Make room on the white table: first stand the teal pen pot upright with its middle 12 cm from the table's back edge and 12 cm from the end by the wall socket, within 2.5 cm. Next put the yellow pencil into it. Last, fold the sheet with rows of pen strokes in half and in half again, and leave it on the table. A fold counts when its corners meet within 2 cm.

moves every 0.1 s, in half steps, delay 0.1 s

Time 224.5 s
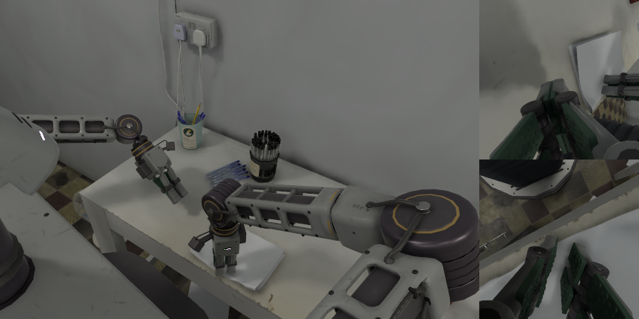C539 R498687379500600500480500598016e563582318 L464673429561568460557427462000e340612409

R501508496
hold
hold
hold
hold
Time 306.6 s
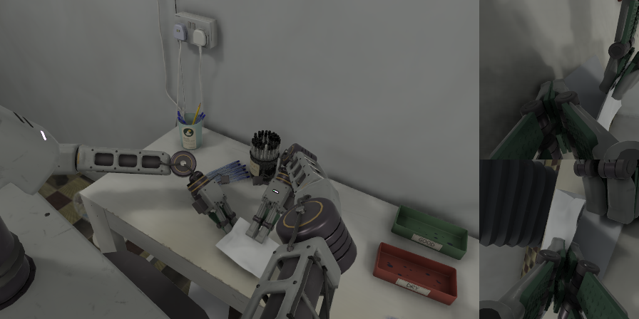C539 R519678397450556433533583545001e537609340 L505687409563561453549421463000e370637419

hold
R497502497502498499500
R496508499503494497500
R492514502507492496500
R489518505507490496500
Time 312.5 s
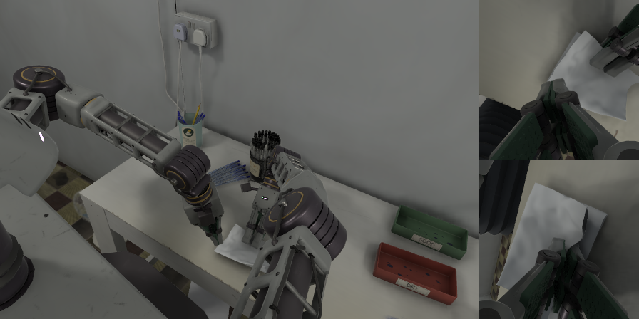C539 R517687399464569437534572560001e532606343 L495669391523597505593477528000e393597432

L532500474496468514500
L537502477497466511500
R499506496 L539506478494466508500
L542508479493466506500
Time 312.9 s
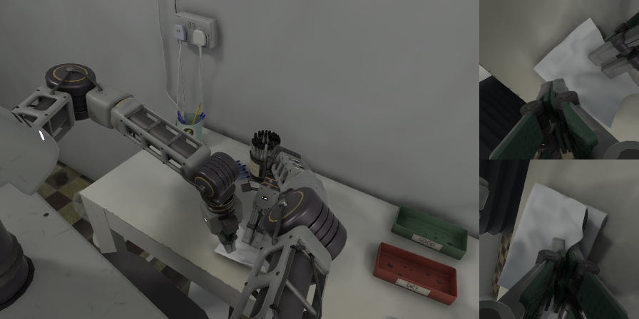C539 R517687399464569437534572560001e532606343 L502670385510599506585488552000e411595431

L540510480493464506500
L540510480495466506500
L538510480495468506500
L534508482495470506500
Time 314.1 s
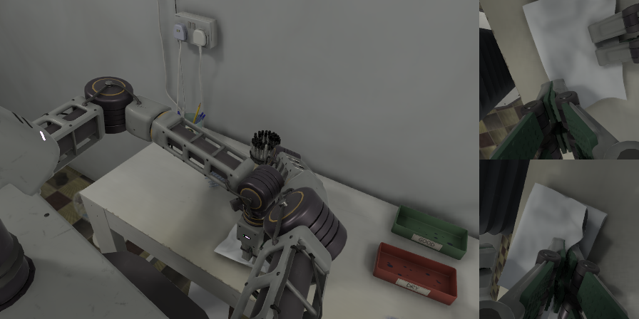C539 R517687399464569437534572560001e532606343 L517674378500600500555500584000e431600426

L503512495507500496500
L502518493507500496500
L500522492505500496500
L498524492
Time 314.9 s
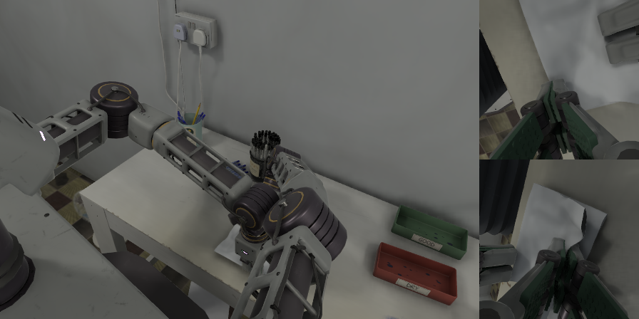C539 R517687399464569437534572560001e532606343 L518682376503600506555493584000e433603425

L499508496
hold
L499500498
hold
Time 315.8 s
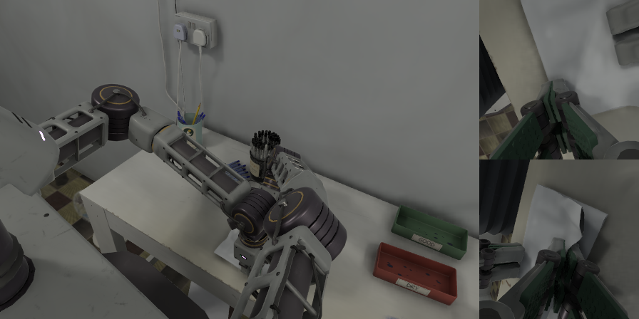C539 R517687399464569437534572560001e532606343 L517685376504600506555493584000e433604425

L496518495e505510496
L496518495
hold
L496514495
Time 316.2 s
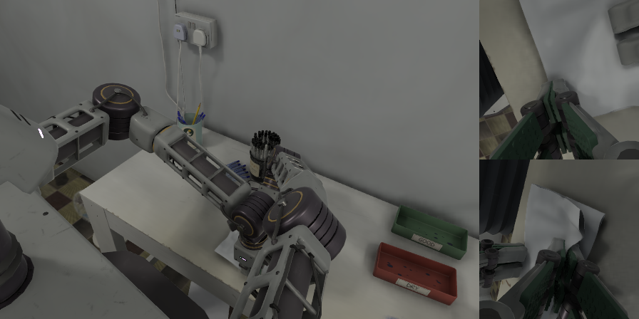C539 R517687399464569437534572560001e532606343 L517686376504600506555493583000e434604424

hold
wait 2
L496498495
L495486497
L487476504
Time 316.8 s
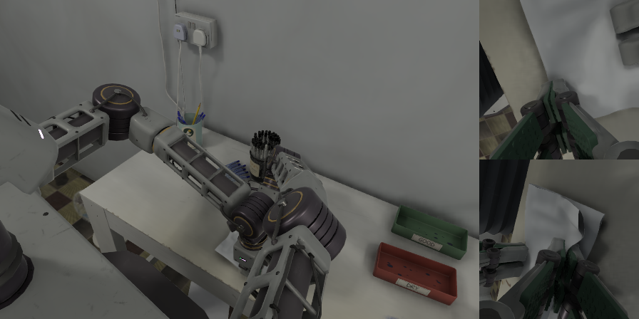C539 R517687399464569437534572560001e532606343 L517686375504600506555493583000e434604424

L475470514
L463480523
L459494529
L468510520
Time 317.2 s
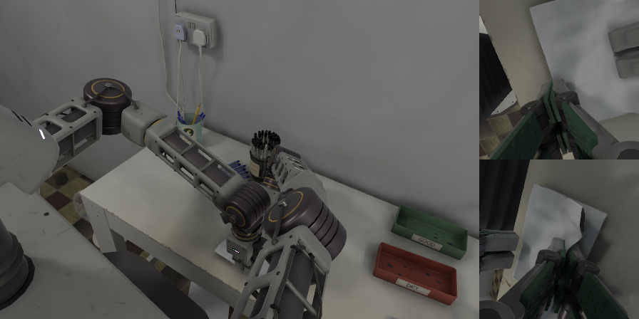C539 R517687399464569437534572560001e532606343 L512682378504600506555493584000e427601427

L482520510
L492522502
L498518501
L500518500
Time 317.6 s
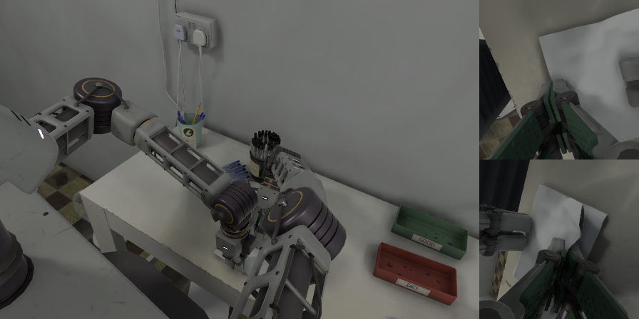C539 R517687399464569437534572560001e532606343 L507685381504600506555493584000e422603429

L500518500
L500514500
hold
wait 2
L499498498500500500500
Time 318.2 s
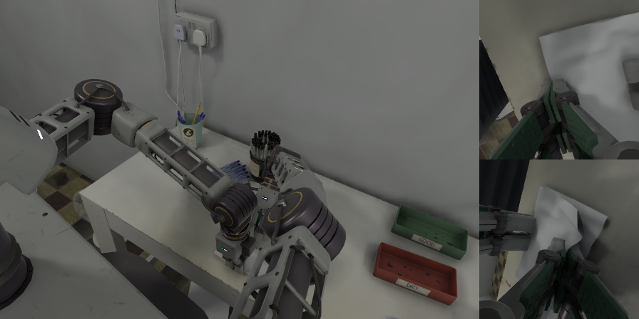C539 R516687399464569437534572560001e532606343 L507687381504600506554493584000e422603428

L498488501
L490480507
L477474515
L466480525
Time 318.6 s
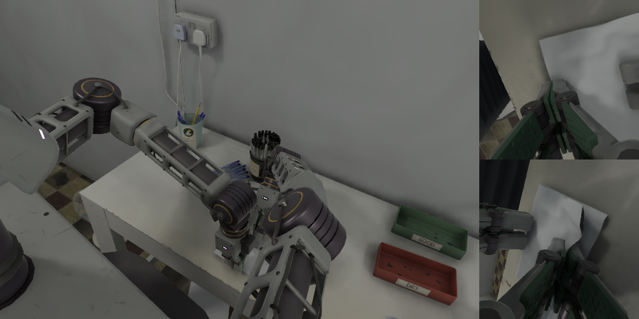C539 R517687399464569437534573560001e532606343 L506685382504600506554493584000e421602429

L460494528
L469508522
L483516511
L493520504
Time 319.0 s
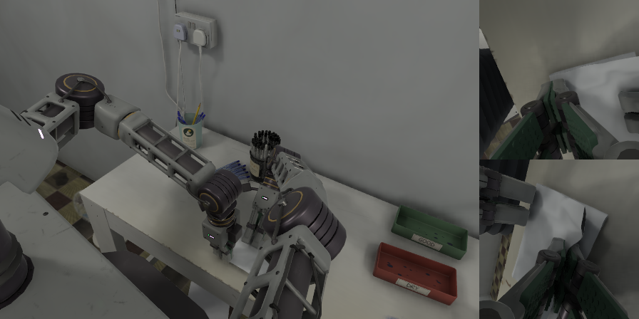C539 R517687399464569437534572560001e532606343 L498683388504600506554493584000e411601431

L500518500
L499514498
L499510498
L500510500
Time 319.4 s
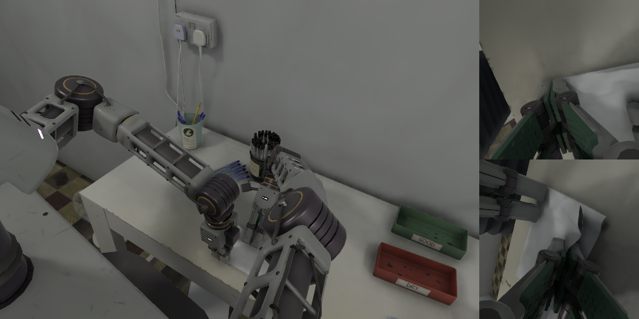C539 R516687399464569437534572560001e532606343 L498687388504600506555493583000e410603431

hold
hold
R501498496
R499492496e507500496
R498490494e511502495 Le504500499
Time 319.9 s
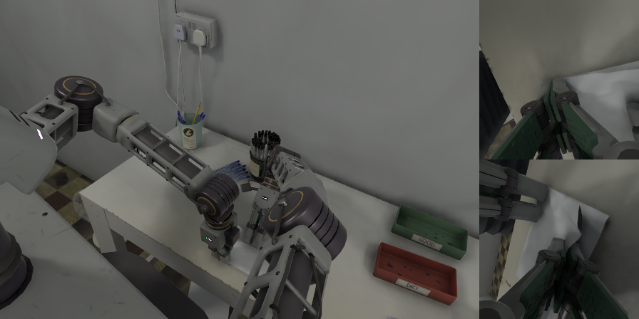C539 R517687399464569437534572560001e532605343 L498687389504600506555493583000e410603431

R498490494500500500510e507504494
R501490496500502500508e503506497
R498496494500500500513e503514497
R502494499502500499500
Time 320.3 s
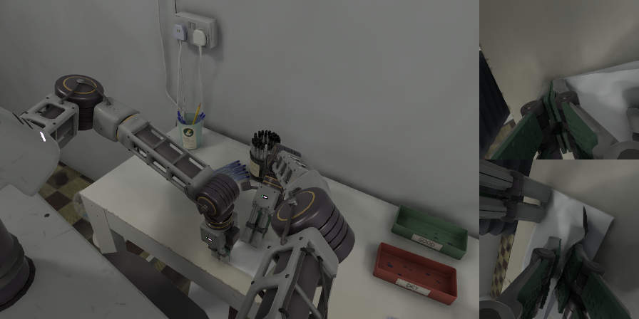C539 R516686399464570438535572560009e535605342 L498687389504600506555493583000e411602431

R504492505505502496500
R511490516510502493500e503498497
R515488523516504491500e513500496
R522482525520508490500
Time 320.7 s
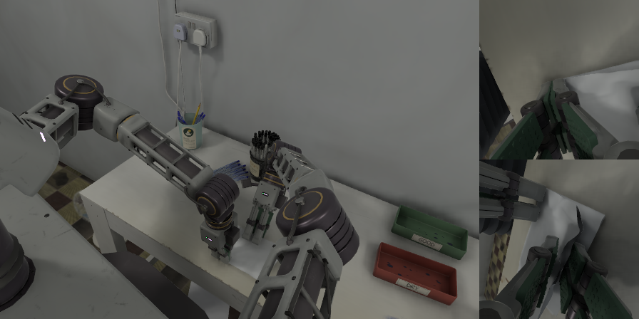C539 R518684402467574442538567564015e536604341 L498687389504600506555493583000e411602431

R525476520524510491503
R531466507525510495500
R538458495525510499504
R546456478523508506500
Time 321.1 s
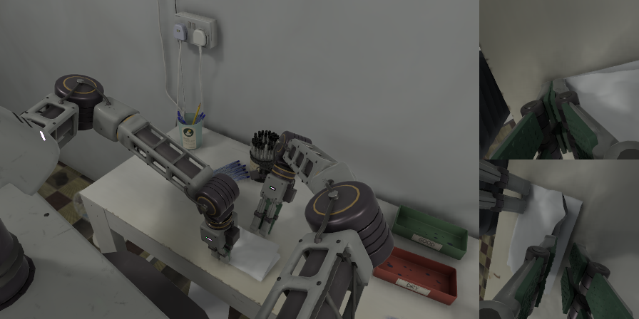C539 R524679406467585459546552572020e546595336 L498687389504600506555493583000e411602431

R547460463522506512503e575456428
R546468453525504515500e574458418
R545478447526502517523e569472415
R542484446525502520500e563484408
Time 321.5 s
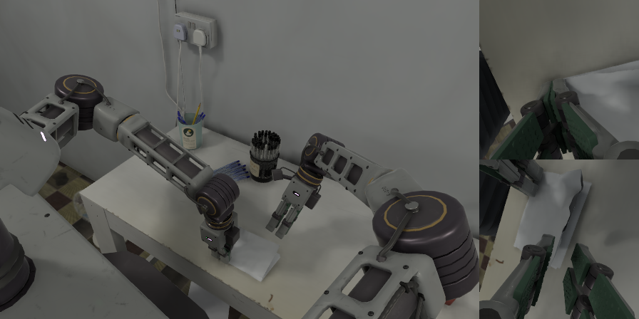C539 R534671398459588477545542579025e562583319 L498687389504600506555493583000e410602431

R540488444527504519540e559494405
R537492447527506519529
R533496450528506519540
R530502454528506519524
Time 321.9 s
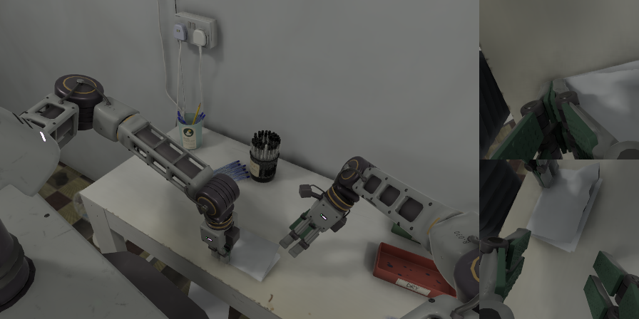C539 R543669387446584497543531585082e576581297 L498687389504600506555493583000e410602431

R523510460527506519516
R523514464529508521500
R521514467529508521508
R520512469526508517500
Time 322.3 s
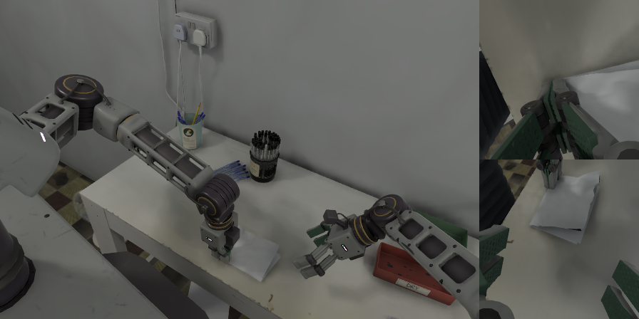C539 R549671378435573518545518588109e584589276 L498687389504600506555493583000e410602431

R517512472524506516500
R512508478519504513500 L498508499
R508506485513504509500e500518473
R504500493507502504500e500506492
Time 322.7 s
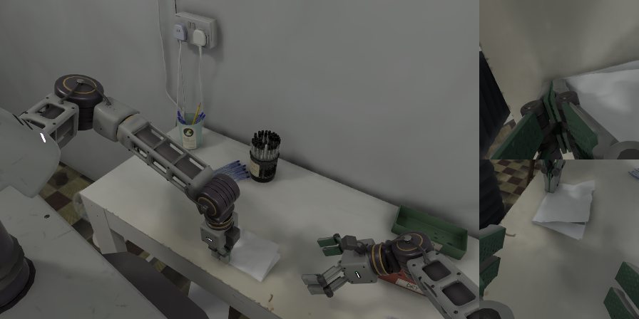C539 R553674372428562533547508588112e586598261 L498687389504600506555493584000e410602431

hold
hold
hold
hold
hold
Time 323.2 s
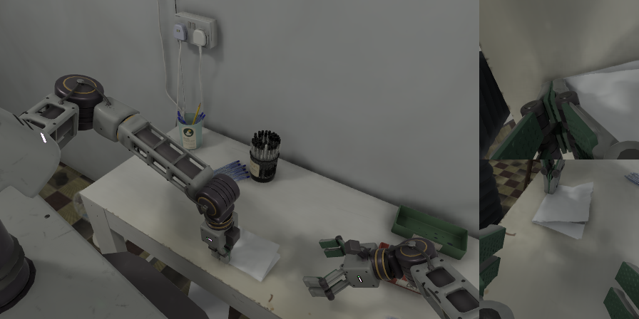C539 R554674372428560534547507588112e586599259 L498687389504600506555493584000e410602431

R498498501
R497498503
R495498504
hold
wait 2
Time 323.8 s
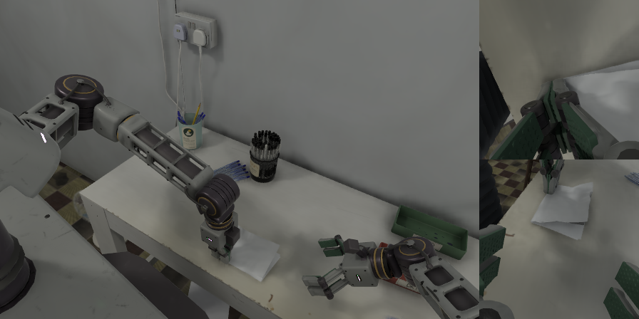C539 R553674372428560534547507588112e586599260 L498687389504600506555493584000e410602431

L498502499
L497494497
L497478497
L499462498
R498496499 L504452501499502502500
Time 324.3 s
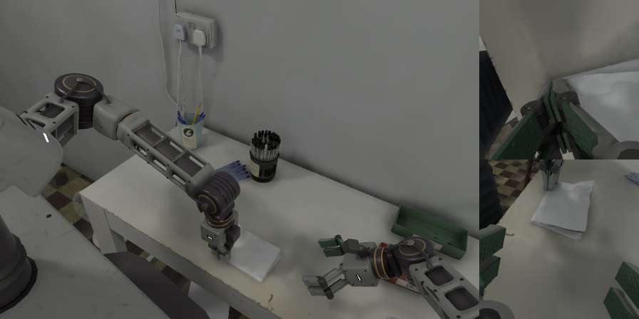C539 R553675372428560534547507588112e586599260 L498684388504600506554493584000e410601431

L510450505495504504500
L518452511493506504500
L520460513495506504500
L517470509497504503500
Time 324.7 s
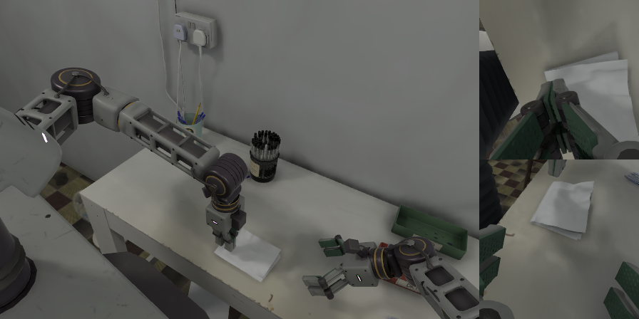C539 R553674372428560534547507588112e586599260 L501674390501600502557498582000e411598431

L510480505497502503500
hold
L498496501
hold
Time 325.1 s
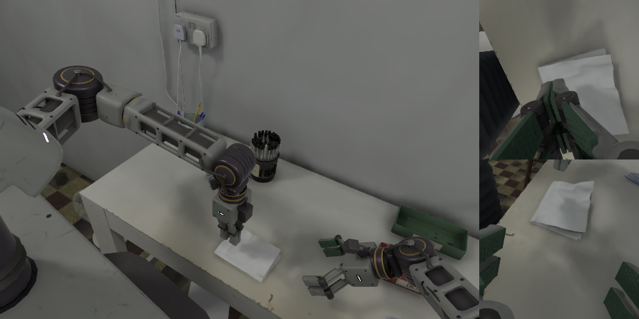C539 R553674372428560534547507588112e586599260 L503670391499600500559500581000e413596431

hold
L498498499
hold
L496498499
hold
L496498501
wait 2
